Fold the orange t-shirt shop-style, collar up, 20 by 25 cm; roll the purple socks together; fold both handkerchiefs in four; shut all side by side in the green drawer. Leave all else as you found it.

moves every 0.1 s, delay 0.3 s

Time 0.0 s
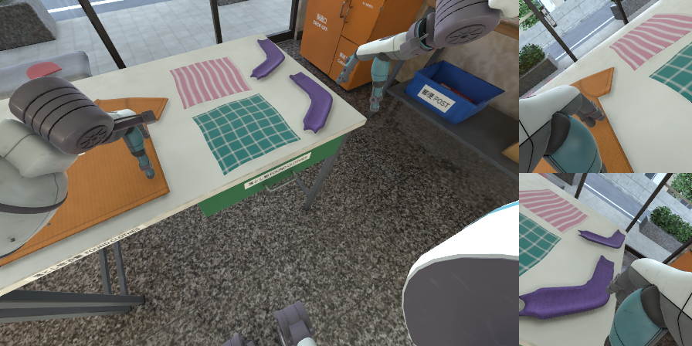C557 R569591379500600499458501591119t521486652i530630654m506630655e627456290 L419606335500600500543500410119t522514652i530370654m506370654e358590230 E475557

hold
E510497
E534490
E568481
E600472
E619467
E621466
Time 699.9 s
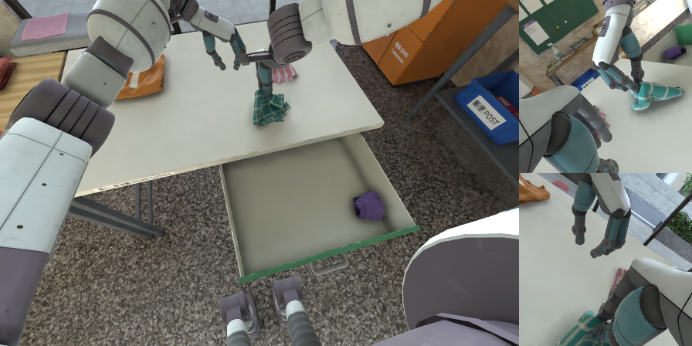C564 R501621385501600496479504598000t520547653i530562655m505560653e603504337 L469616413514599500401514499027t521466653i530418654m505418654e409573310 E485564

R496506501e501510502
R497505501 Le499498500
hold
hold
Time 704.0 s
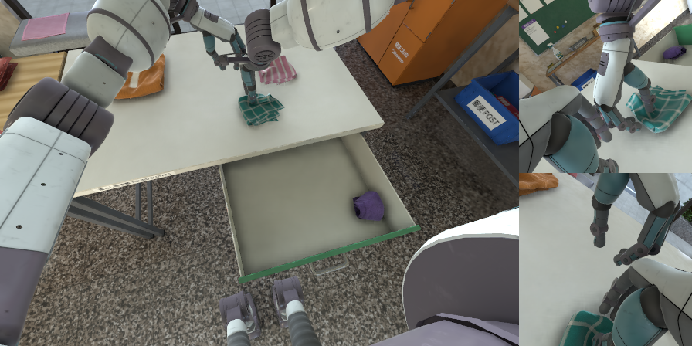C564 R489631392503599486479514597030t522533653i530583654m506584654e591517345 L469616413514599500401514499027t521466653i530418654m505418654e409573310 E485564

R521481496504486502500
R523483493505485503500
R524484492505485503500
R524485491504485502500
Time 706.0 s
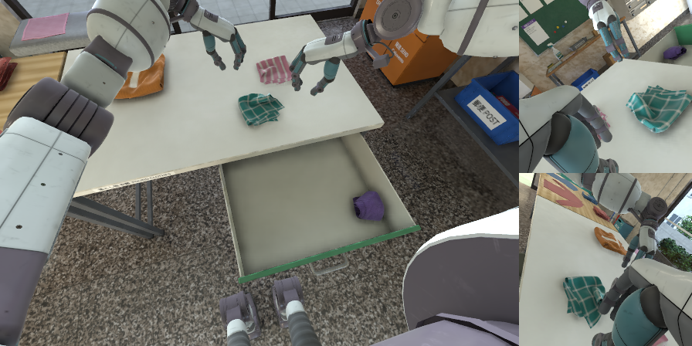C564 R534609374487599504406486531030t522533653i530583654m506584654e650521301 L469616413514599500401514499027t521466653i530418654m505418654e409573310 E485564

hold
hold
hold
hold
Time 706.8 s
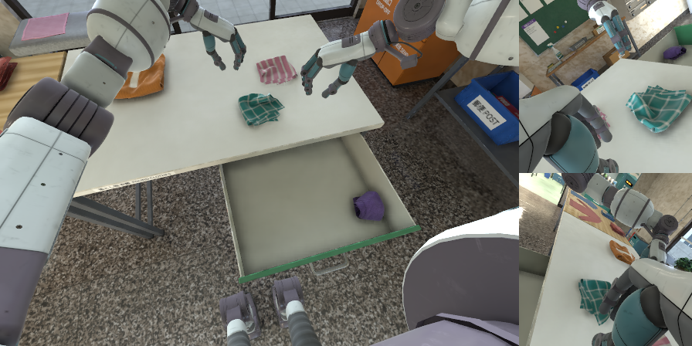C564 R541608370483598503403482517030t522533653i530583654m506584654e655526295 L469616413514599500401514499027t521466653i530418654m505418654e409573310 E485564

R482507506504493506500 L519499491499495510500
R481507506504493507500 L520499490499495511500
R481507506504492507500 L520498490499495511500
R481507506505492507500 L520498490499495511500
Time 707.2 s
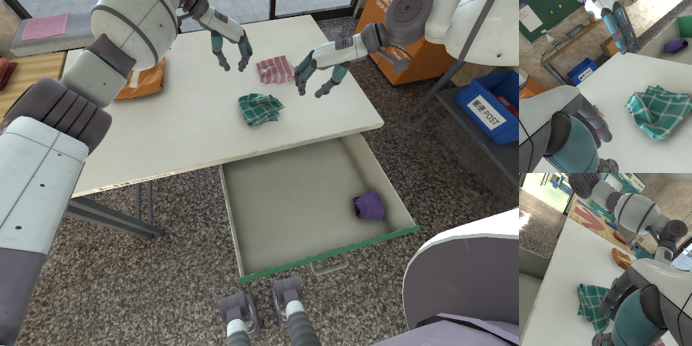C564 R535610372477597505403477508030t522533653i530583654m506584654e652527299 L475615410503600500400503495027t521466653i530418654m505418654e408572310 E485564

R481507507505492507500 L520498490499495511500
R481507506505493507500 L521499490498495511500e511487508
R480508506504493507500 L521499490498495511500
R480509506504492507500 L521499491499495511500
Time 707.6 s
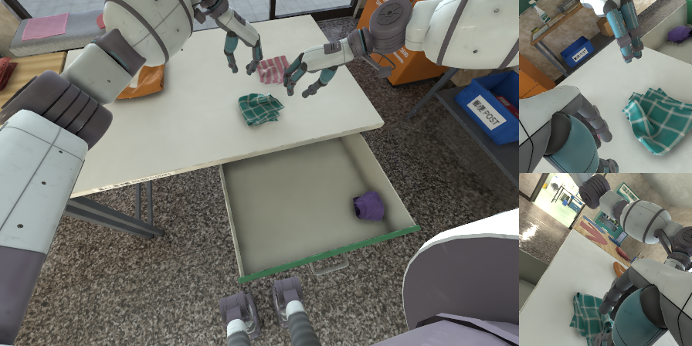C564 R526613375467594508406467495030t522533653i530583654m506584654e647531306 L482615406486599498402486487027t521466653i530418654m505418654e410569312 E485564

R479510506504492506500 L522502490499495511500
R479512507504493506500 L521504490499495511500
R482515506 L517511490500496507500
R486517504501499501500e486506513 L512518491500498503500
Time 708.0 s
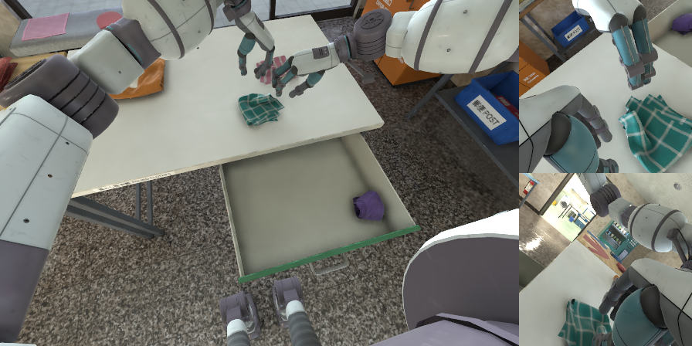C564 R517616377456589509411458482030t522533653i530583654m506584654e642537312 L490615401470595494407470480027t521466653i530418654m505418654e415565315 E485564

R489514503e490499510 L507518493
R492509502 L505513495
R496505500500500499500
L501501500500500500500
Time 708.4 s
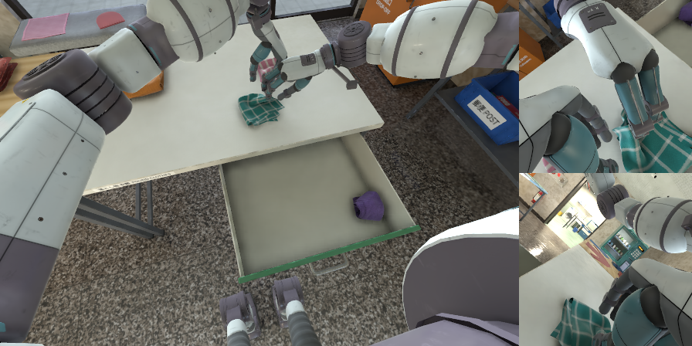C564 R509622380451587509415454475030t522533653i530583654m506584654e635542319 L497619397460591491412459475027t521466653i530418654m505418654e420565317 E485564

hold
hold
hold
hold
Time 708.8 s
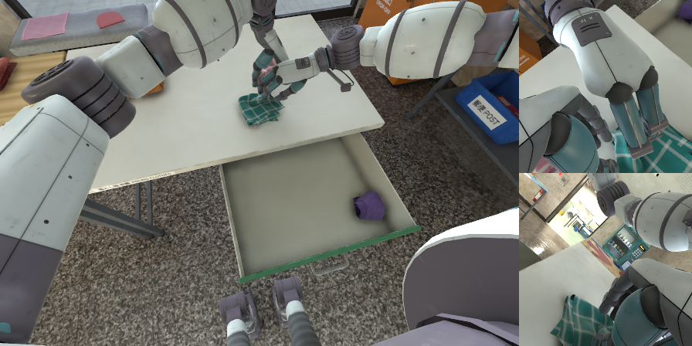C564 R507624380451587509414455474030t522533653i530583654m506584654e633542321 L499622396460591491412459475027t521466653i530418654m505418654e421566316 E485564

R500501501
hold
hold
hold
hold
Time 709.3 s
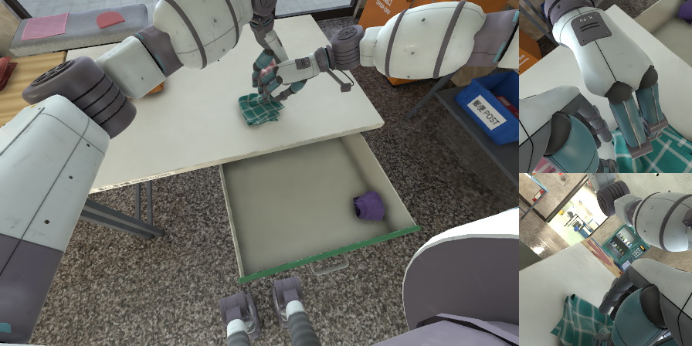C564 R507625380452587509414455475030t522533653i530583654m506584654e633542321 L499622396460591491412459475027t521466653i530418654m505418654e421566316 E485564

R501499500
R503498501
R505497502501500499500
R507497503
R508495503501500499500
R511494504
R513493504501500498500
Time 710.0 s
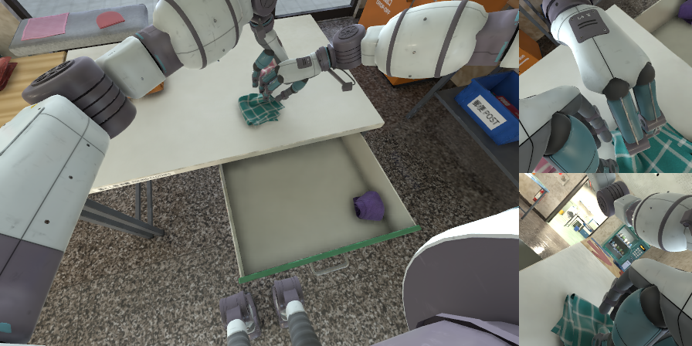C564 R509624381452587510414456474030t522533653i530583654m506584654e634541320 L499622396460591491412459475027t521466653i530418654m505418654e421566316 E485564

R515493504501501498500
R517491504501501498500e507489493
R519490505501500498500e507487493
R520488506501500497500
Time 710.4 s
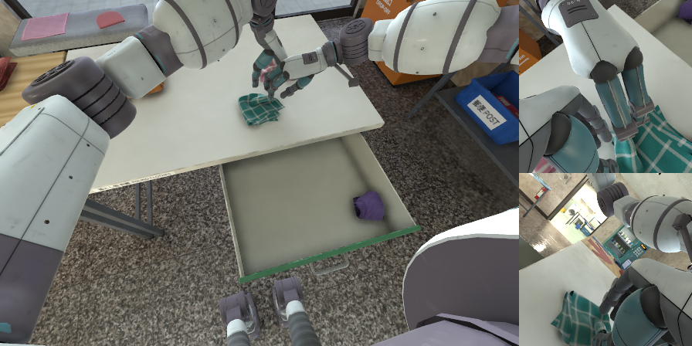C564 R513622382454588511413457474030t522533653i530583654m506584654e636539318 L499622396460591491412459475027t521466653i530418654m505418654e421566316 E485564

R522490505501501497500
R524487505501501497500
R526487504501501497500e510488489 L501499500
R528485505501501497500e511486487
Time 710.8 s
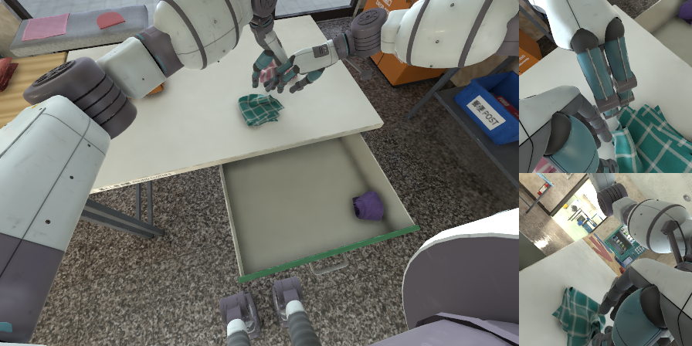C564 R521618385456589513412461474030t522533653i530583654m506584654e639535316 L499623396460591491412459475027t521466653i530418654m505418654e421567316 E485564

R528485504501501497500e511490487
R530485504501501496500e511490486
R531487502501502496500e513491483
R532484502501502497500e513490483
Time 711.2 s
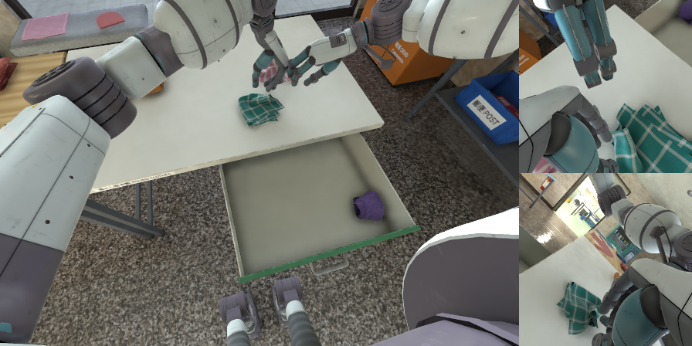C564 R532612387460590515410465475030t522533653i530583654m506584654e644531310 L499623396460591491412459475027t521466653i530418654m505418654e421567316 E485564

R533487499500502497500e514494482
R534485500500502496500e512496480
R534486499500502496500e513495480 Le500500500
R534487497500503497500e512496479
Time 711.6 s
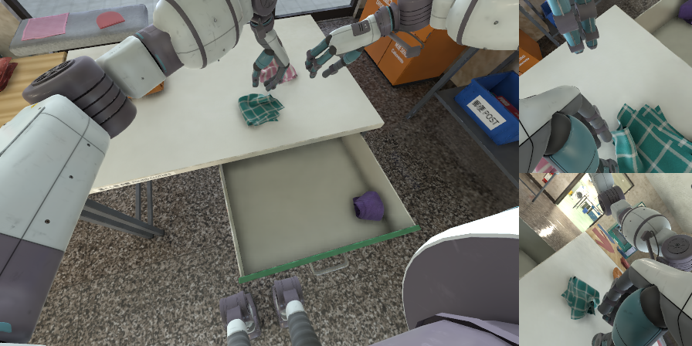C564 R546606388465592518408469476030t522533653i530583654m506584654e649527303 L499623396460591491412459475027t521466653i530418654m505418654e421566316 E485564

R534488496500503497500e512499479
R533488495500503497500e512501478
R532490494499503497500e511504479
R532491493499503498500e510506479
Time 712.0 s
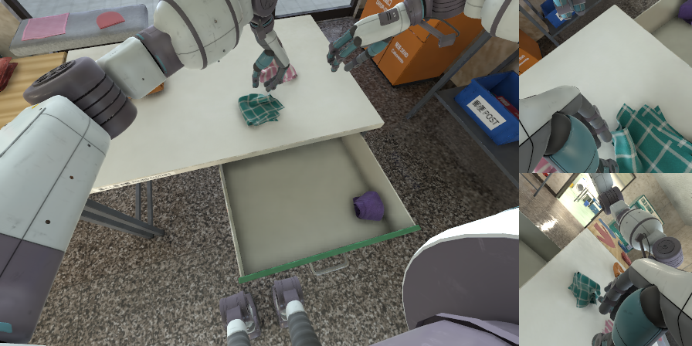C564 R561600388470593520406474480030t522533653i530583654m506584654e655525294 L499623396460591491412459475027t521466653i530418654m505418654e421567316 E485564

R531493492498503498500e510508479
R529494491498503498500e509510480
R527496490498503498500e509512480
R525498490498503499500
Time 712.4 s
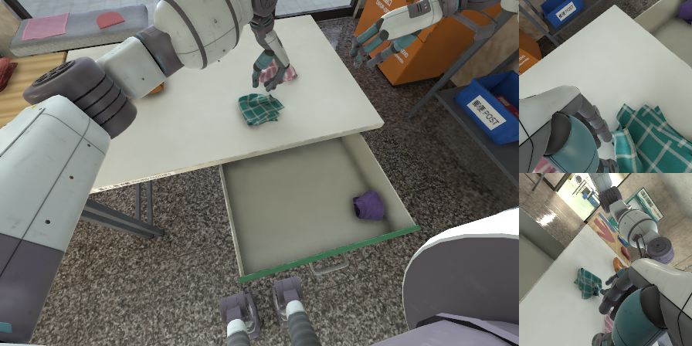C564 R575595385474594521404477484030t522533653i530583654m506584654e661527284 L499623396460591491412459475027t521466653i530418654m505418654e421567316 E485564

R523499490498502499500
R521501490498502499500
R519502489497502500500e505520484 Le499500500
R516504489497502500500e504523485
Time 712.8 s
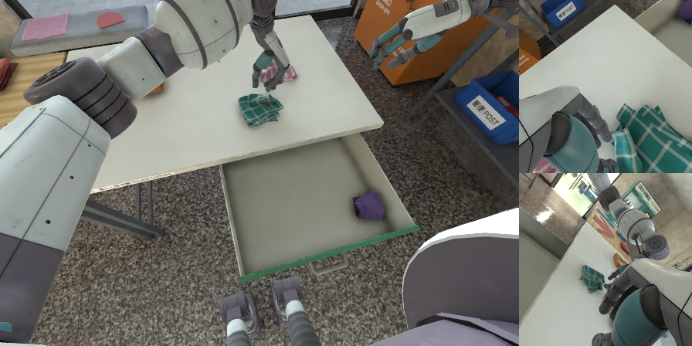C564 R587594381477595519403479489030t522533653i530583654m506584654e665532275 L499623396460591491412459475027t521466653i530418654m505418654e421567316 E485564

R515504489497502500500e503528485
R513506489497502500500e502529486
R509508491497501501500e500526491
R505508492496500501500e498525495
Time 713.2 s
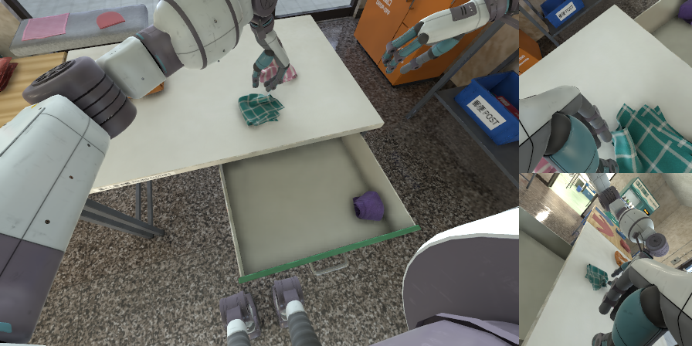C564 R595594377478596517403479492030t522533653i530583654m506584654e667539269 L499623396460591491412459475027t521466653i530418654m505418654e421566316 E485564

R502508494496500500500e497526496
R499508495497500500500e496525498
R497509495497500501500e495525500
R495508496497500501500e494525501
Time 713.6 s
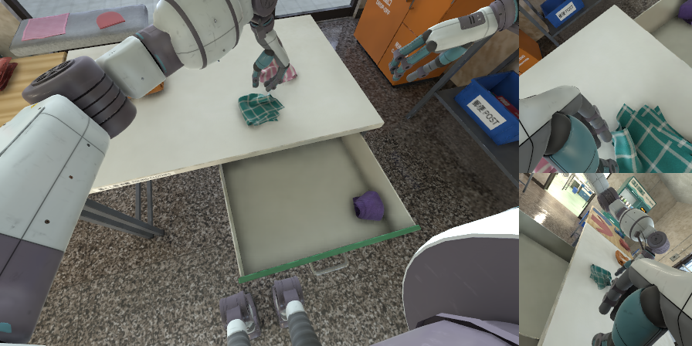C564 R599597373477596513403477495030t522533653i530583654m506584654e667551265 L499623396460591491412459475027t521466653i530418654m505418654e421566316 E485564

R493508497497499500500e493523504
R491508499498498500500e491525506
R490507500498498501500e490525507
R488507500497499501500e490522508
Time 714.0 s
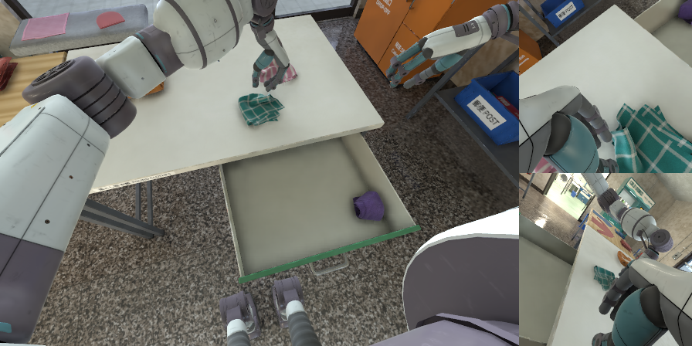C564 R598600370476597509403476496030t522533653i530583654m506584654e665562264 L499622396460591491412459475027t521466653i530418654m505418654e421566316 E485564

R487505501497499500500e490520510
R486504502498498500500e489520511
R485504502499497500500e488519512
R484503503499497500500e488517512
